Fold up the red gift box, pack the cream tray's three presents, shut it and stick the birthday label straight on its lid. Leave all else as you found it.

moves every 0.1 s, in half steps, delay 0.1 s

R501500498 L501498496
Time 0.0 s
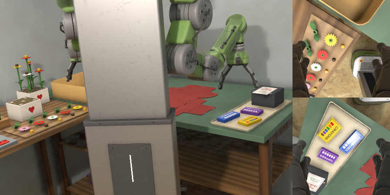C517 R587616637500600500401500516126t518426647i518574647m482574647r482426647e543581580 L404616736500600500599500484126t518574647i518426647m482426647r482574647e420553660

R501494498 L501492496
R499482497e502484501 L501482498e501482503
R499472497e502474501 L501472498e501470503
R499474497e502476501 L501474496e501472503
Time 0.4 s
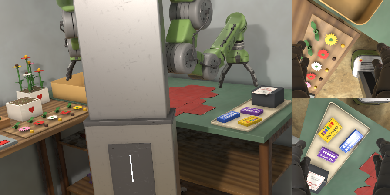C517 R587613637500600500401500516126t518426647i518574647m482574647r482426647e543579580 L404613736500600500599500484126t518574647i518426647m482426647r482574647e420552660

Re500486500 L501486496
hold
R501500498
hold
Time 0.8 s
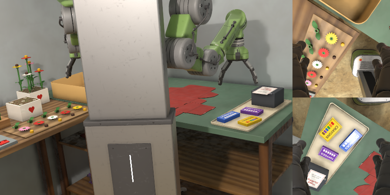C517 R587611637500600500401500516126t518426647i518574647m482574647r482426647e543576580 L404611736500600500599500484126t518574647i518426647m482426647r482574647e420548660

hold
hold
hold
L501498496
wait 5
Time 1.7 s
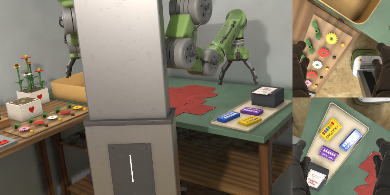C517 R587611637500600500401500516126t518426647i518574647m482574647r482426647e543575580 L404611736500600500599500484126t518574647i518426647m482426647r482574647e420548660

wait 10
R479508520t500503500i500498500m500498500r500502500 L525506471500468500500t500497500i500503500m500503500r500497500
R459514540t500507500i500493500m500493500r500507500 L550514444500434500500t500493500i500507500m500507500r500493500
R448516542500502500500t500508501i500493501m500493501r500507501 L559518431500422500500t500492501i500505501m500505501r500495501
R443516538t500504501i500493502m500493502r500507502 L557514430500418500500t500495502i500508503m500508503r500492503
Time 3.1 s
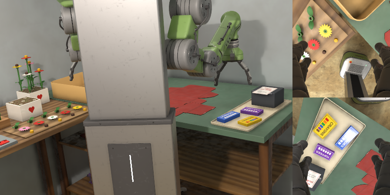C517 R581613643500600499401501517122t518431647i518569647m482569647r482431647e543577581 L410613728500600501599500515122t518569647i518431647m482431647r482569647e423556654

R437518532t500499499i500500499m500500499r500500499e488514507 L557516427498418499500t500499500i500502500m500502500r500498500
R434518526502502501500t500503499i500496499m500496499r500504499e484506499 L554518428498418499500t500495499i500508499m500508499r500492499
R433518517t500509499i500492498m500492498r500508498e483508493 L550520425498418499500t500492498i500507498m500507498r500493498
R431516513t500511500i500490499m500490499r500510499e486510493 L549518424498418499500t500491499i500508499m500508499r500492499e512528467
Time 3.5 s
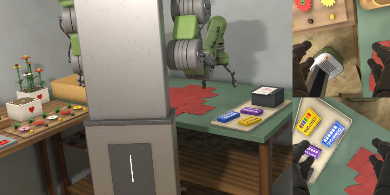C517 R567617650501600499402501518114t518435647i518564647m482564647r482436647e540580583 L422617713500600501572499569110t518564647i518438647m482438647r482562647e430570639

R429516505t500510500i500489500m500489500r500511500e486512488 L547518423498418499500t500492500i500510500m500510500r500490500
R428518500502502501500t500507500i500488500m500488500r500512500e485508483 L547518420500418500500t500493500i500511500m500511500r500489500e511524462
R430520493t500505500i500487500m500487500r500513500 L543520418498418499500t500494500i500511500m500511500r500489500
R430516489t500505500i500488496m500488496r500512496 L540518419500420500500t500494500i500511496m500511496r500489496
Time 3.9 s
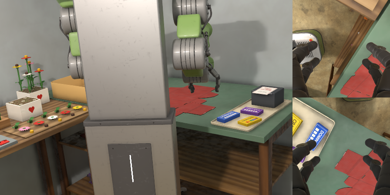C517 R552621651501600500402501519088t518447647i518551647m482551647r482449647e537582580 L432621697500600501518500598088t518553647i518449647m482449647r482551647e435579624

R430518482t500506500i500488490m500488490r500512490 L537522416498418499500t500493500i500511491m500511491r500489491e511524423
R431518477501502503500t500508500i500494494m500494494r500506494 L533518419498418499500t500493500i500512487m500512487r500488487e508512424
R433518474t500509496i500493489m500493489r500507489e495512472 L530520416498420499500t500492496i500511487m500511487r500489487e507512422
R435520468t500509492i500495491m500495491r500505491 L528520415498418499500t500492492i500505492m500505492r500495492e503514420
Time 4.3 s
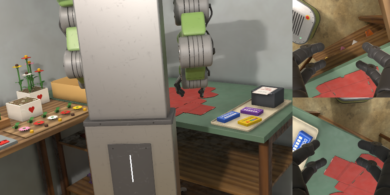C517 R536626648500600500402500520067t518454647i518537639m482537639r482463639e534585575 L439626679499600501458499591065t518545646i518464637m482464637r482536637e437585607

R437518465500502500500t500509488i500490492m500490492r500510492e498508484 L526518416498418499500t500491489i500504496m500504496r500496496e501514421
R439520461t500512488i500490497m500490497r500510497 L523520412498418499500t500488488i500505499m500505499r500495499
R440518460t500510491i500489499m500489499r500511499 L522520414498418499500t500489491i500511499m500511499r500489499
R445518460t500508496i500495500m500495500r500505500e503508485 L519520419498422499500t500492495i500510500m500510500r500490500e492512422
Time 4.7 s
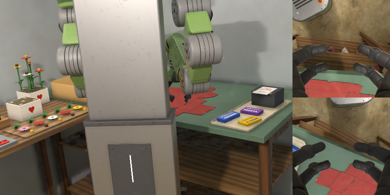C517 R522630640501600500402501521043t518468634i518527631m482527631r482473631e534588568 L444630660499600501413499550046t518532634i518471631m482471631r482529631e437589588

R466512472t500505499i500495500m500495500r500505500 L513512446498450499500t500494499i500505500m500505500r500495500
R488504489501500503500t500505500i500497500m500497500r500503500 L505504479498482499500t500495500i500504500m500504500r500496500
R498500499t500505500 L501502496t500494500r500498500
Rt500504499i500499499m500499499r500501499 Lt500497499i500503499m500503499r500497499
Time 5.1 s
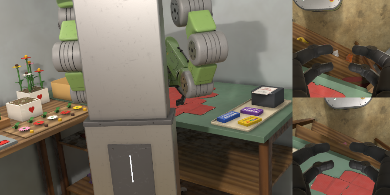C517 R516632635500600500402500521030t518475631i518521631m482521631r482479631e535590564 L446632651500600501402499522029t518524631i518479631m482479631r482521631e436591578

Rt500501500i500499500m500499500r500501500 Lt500499500i500501500m500501500r500499500
Rt500501499i500498499m500498499r500502499 Lt500500499i500502499m500502499r500498499 B503504496
Rt500503498i500493497m500493497r500507497 Lt500496498i500506497m500506497r500493497 B510511487
Rt500501500i500499500m500499500r500501500 Lt500498500i500499500m500499500r500501500 B518519476
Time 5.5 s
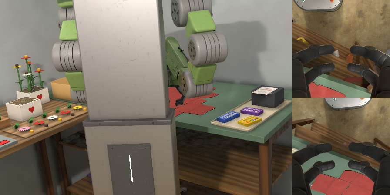C517 R516632636500600500402500522026t518478630i518519630m482519630r482481630e535590564 L446632652500600501403499523025t518522630i518481630m482481630r482519630e435591578

Rt500502501i500502501m500502501r500498501 Li500498501m500498501r500502501 B525526467
Ri500504502m500504502 B532532460
B537538453
L499502504 B541541448
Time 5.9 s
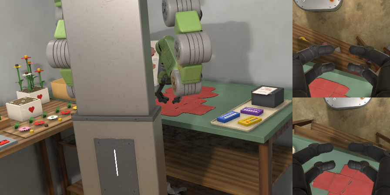C517 R514632646500600500405500532023t518480631i518519630m482519630r482480630e527590572 L447632669500600501406500533024t518520631i518480630m482480630r482520630e429591595

B544544443
B546545441
B546546441
B545545443
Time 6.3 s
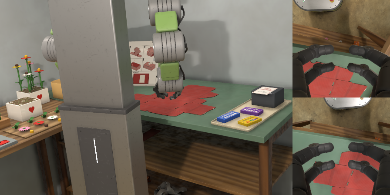C517 R514632662500600500413500549024t518480631i518520631m482520631r482480630e513590586 L452632697500600500413500549024t518520631i518480631m482480631r482520631e421591626

B543542446
B539538451
B533533457
B527528464
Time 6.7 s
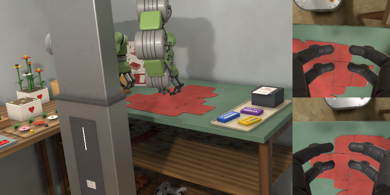C517 R516632678500600500421500562024t518480631i518520631m482520631r482480630e503590603 L460632723500600500422500563024t518520631i518480631m482480631r482520631e419591658

B520521473
B512514483
B505506493
hold
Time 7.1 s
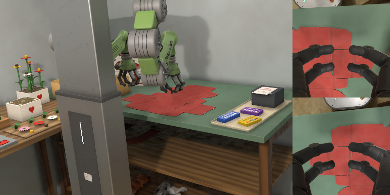C517 R518632684500600500426500568024t518480631i518520631m482520631r482480630e499590612 L466632733500600500427500568024t518520631i518480631m482480631r482520631e420591674

hold
hold
hold
hold
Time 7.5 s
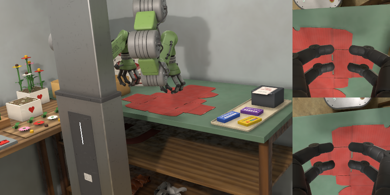C517 R518632683500600500426500567024t518480631i518520631m482520631r482480630e499590612 L466632732500600501427500568024t518520631i518480631m482480631r482520631e420591674

hold
hold
hold
hold
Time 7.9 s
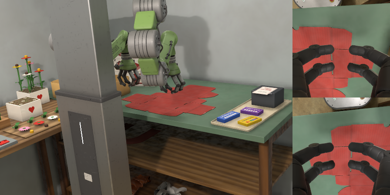C517 R518632684500600500426500567024t518480631i518520631m482520631r482480630e499590612 L466632732500600500427500568024t518520631i518480631m482480631r482520631e420591674

R512534493504500505500 L493534510496500495500
R522570488507500507500 L487570520493500493500
R525580488509500508500 L486578524492498490500
R523576491509500508500 L487576523494498491500
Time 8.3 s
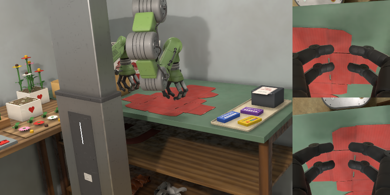C517 R521642682496600503426495567024t518480631i518520631m482520631r482480630e498594610 L464642735504600496427505568024t518520631i518480631m482480631r482520631e421595674

R518570491507500507500 L489568517494500494500
R513562492505500503500 L492560509496500495500
R505552496 L495550504
R499542497502500501500 L499540502501500498500
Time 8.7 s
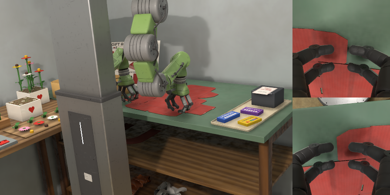C517 R525657681491599508427488567024t518480631i518520631m482520631r482480630e496600608 L462657738508599492427512567024t518520631i518480631m482480631r482520631e422600675

R498522499 L500522500
R498508499 L501508496
R491506506t500498501 L507506490
R483506510 L513506485r500501501
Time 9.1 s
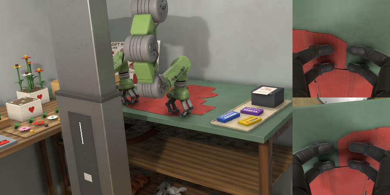C517 R525660681491599508427488567023t518481630i518520630m482520630r482480630e496601608 L463660738509599493427511567023t518519630i518480630m482480631r482519630e422602675

R487504508r500499502 L511504488
R493500503t500499502 L506500492
R496494502 L503494492t500500501r500500501
R496488502 L502488494t500499501r500499501
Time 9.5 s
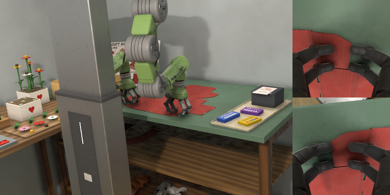C517 R523660683491599508427488567026t518478631i518520631m482520631r482479631e496601608 L464660737509599493427511567026t518522631i518480631m482480631r482522631e422602675

R494480501503500502500r500502500 L503480495497500498500
R493474503503500502500t500503499 L504474493495500497500t500497500r500497500
R491472506502500504500r500503499 L507472490496500495500t500496499r500496499
R487468508504500505500t500504498r500504498 L511470488t500495498
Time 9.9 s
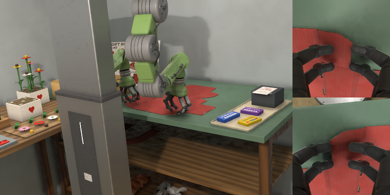C517 R523656683490599509427486567028t518476633i518520631m482520631r482477632e496601608 L465656736510599491427514567027t518524633i518480631m482480631r482523633e422601675

R484466513504500505500t500506498r500505498 L517468482495500497500t500494497r500494497
R479466517504500505500t500507497r500506497 L520468477495500497500t500493497
R474470521t500505498i500499500m500499500r500505498 L524472475493500496500t500492497r500493497
R472476524504500505500t500506497i500496498m500496498r500507497 L526480472493500496500t500496498i500503499m500503499r500495498
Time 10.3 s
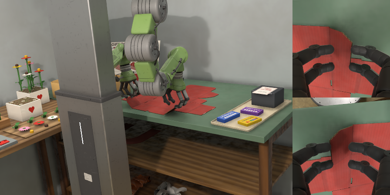C517 R520648686488599512427483567027t518477631i518520631m482520631r482477631e497599609 L468648734512599490427516567026t518522631i518480631m482480631r482522631e422599675

R469482525504500505500i500494498m500494498r500506498 L528484469493500496500t500497499i500506498m500506498r500495499
R469488525504500505500r500505499 L527490470493500496500t500498500i500506497m500506497r500496499
R468492526504500505500t500502501i500496499m500496499r500504500 L529494471r500496500
R468496526504500505500t500501501i500498499m500498499r500503500 L529496471496500495500i500501500m500501500r500499501
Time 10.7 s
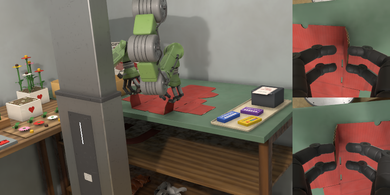C517 R514644691485598515428479566016t518483627i518515629m482515629r482484628e498599611 L473644729515598486428520566016t518517628i518485628m482485628r482516627e421598675

R467506528t500500502i500501500m500501500r500501501 L520498477t500501502i500498501m500498501r500501502
R464516531502500504500t500498502i500502501m500502501r500499502 L511500488t500502502i500497502m500497502r500502502
R465528530i500503501m500503501r500497502 L507502493t500503502i500497501m500497501r500503502
R468536526t500497502i500503501m500503501r500496503 L504502493
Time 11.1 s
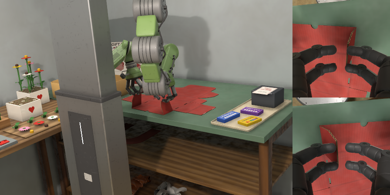C517 R507646698483597516428476566016t518483629i518515629m482515629r482486628e500600615 L477643725516598485428522566016t518516628i518484629m482484629r482515628e421599675

R473540523t500497502i500505502m500505502r500494503 L504502493i500498501m500498501r500503502
R480542515502500501500t500498501r500494503 L504502493r500503502
R487538508t500498501i500503501m500503501 L504502493
R495528504r500498500 L506504492i500499500m500499500
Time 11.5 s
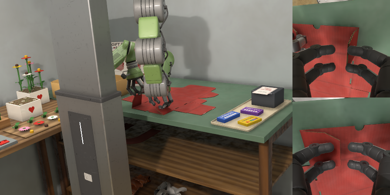C517 R501655703482597516428476566023t518481631i518519631m482519631r482480631e500603617 L479643724517598485428522566019t518517629i518482630m482482630r482516629e421599675

R506516494r500499500 L509510490498500499500t500502502
R517508482 L513516487497500498500
R527506475 L520528482r500503502
R529504471 L527534475t500501500i500499500m500499500r500503501
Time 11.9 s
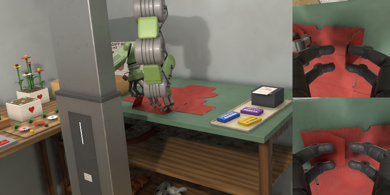C517 R503658701482597517428476566023t518482629i518520631m482520631r482481629e500604616 L481646721517597484428524565022t518519630i518481630m482481630r482518630e420600675

R521502480t500498502r500498502 L525540474t500501500r500503501
Rr500498502 L519542479
R502500497t500498502 L511536488r500502501
R502494497t500498501 L503524495
